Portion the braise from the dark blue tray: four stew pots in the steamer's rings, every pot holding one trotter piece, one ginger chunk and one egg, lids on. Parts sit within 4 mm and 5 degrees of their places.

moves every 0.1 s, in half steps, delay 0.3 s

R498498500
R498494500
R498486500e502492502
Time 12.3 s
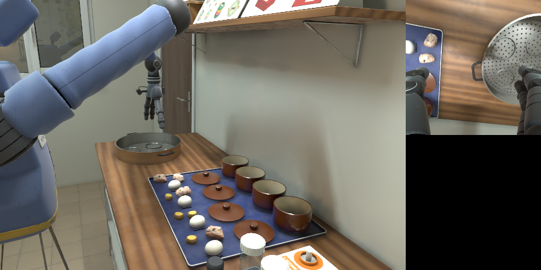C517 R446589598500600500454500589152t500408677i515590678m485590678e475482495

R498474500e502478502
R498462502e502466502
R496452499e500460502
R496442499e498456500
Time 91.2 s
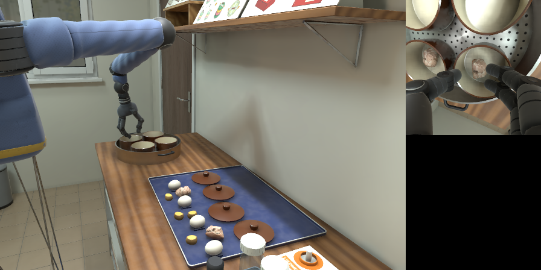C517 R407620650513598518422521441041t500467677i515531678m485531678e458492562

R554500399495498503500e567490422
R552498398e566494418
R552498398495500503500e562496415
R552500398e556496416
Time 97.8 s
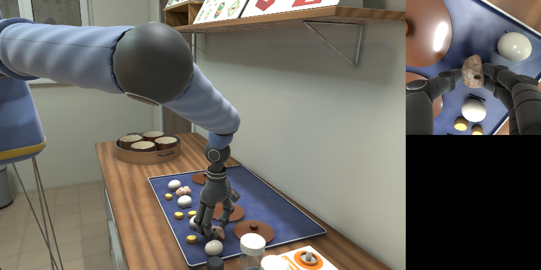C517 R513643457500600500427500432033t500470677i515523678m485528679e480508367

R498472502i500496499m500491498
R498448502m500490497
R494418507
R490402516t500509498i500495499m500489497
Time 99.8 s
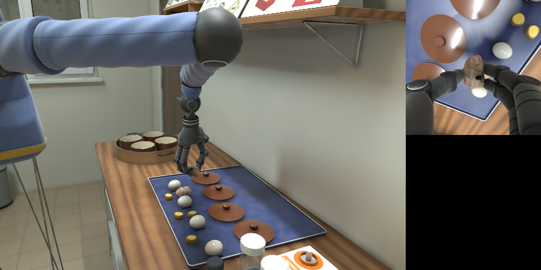C517 R492618525504600506424507435030t500473676i515524677m485528678e505497418

R464496607504502499500e509502604
R464496607504502499500e503504605
R464494607505500497500e499504604
R464496605505500497500e496508599
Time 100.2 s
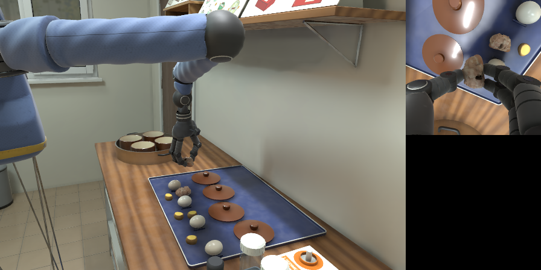C517 R485618548506599508424510436030t500473676i515524677m485528678e509496442

R464494607505502497500e491502602
R462498606
R463494609505502497500
R466494607
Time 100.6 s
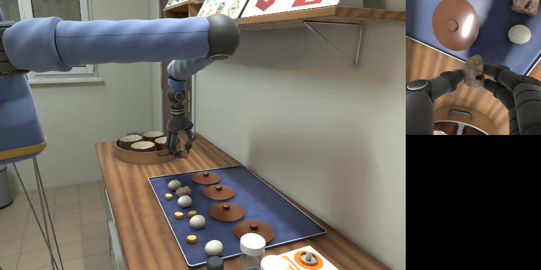C517 R479618570508599511424513437030t500473676i515524677m485528678e509496465

R464496605505500497500e476508595
R464496607505500497500e472506594
R464496607505502497500e468506594
R464496607505502497500e465508593
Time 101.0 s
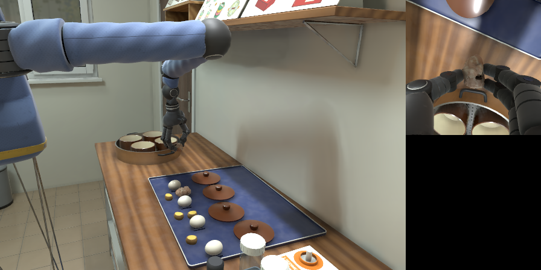C517 R472618593509599512423514438030t500473676i515524677m485528678e505497488

R464496605505502497500
R464496607505502497500
R464496605505500497500
R464496605505500497500
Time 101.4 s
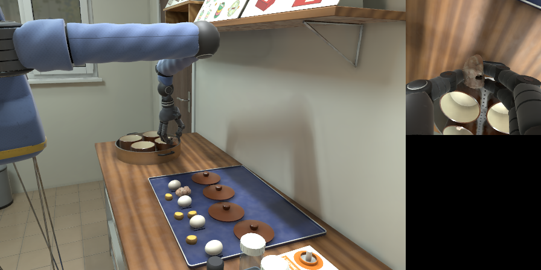C517 R465617616511598514423517439030t500473676i515524677m485528678e498498509

R465508601e448518583
R467526591e447526579
R478546557e465536550
R491558523505500497500e483540525
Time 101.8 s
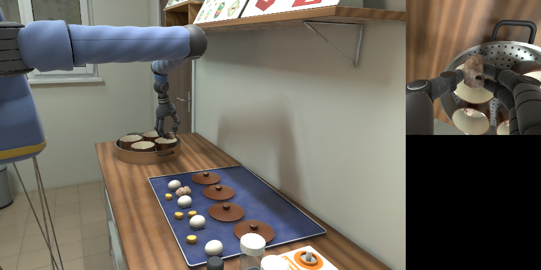C517 R458618638512598516422519440030t500473676i515524677m485528678e488500528

R500548502e497534504
R499532496
R498508500
R496500499500500500500
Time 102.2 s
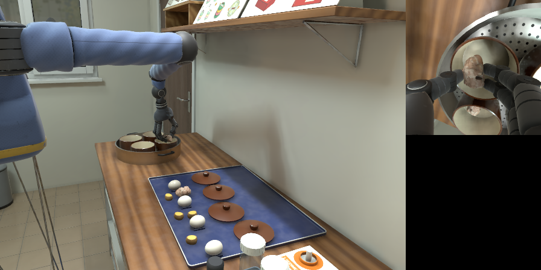C517 R454628649513598517423521440030t500473676i515524677m485528678e480505540

R496498501
hold
Rt500508498i500496499m500490497
Rt500503499i500499499m500497499
